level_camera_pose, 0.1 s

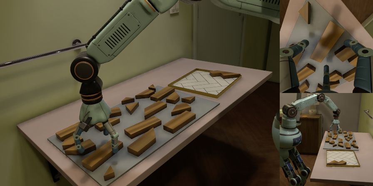R -161 425 606, 0 100 0, -79 0 61, 104, tips 0 -60 147, 52 30 147, -52 30 147. Base. Camera 478, -4 40 92, 100 9 0
R460606402500600500421500561104t500500500i500500500m500500500 B500500500

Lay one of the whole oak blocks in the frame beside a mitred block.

R460607402500600500421500561096t500507500i495497500m505497500
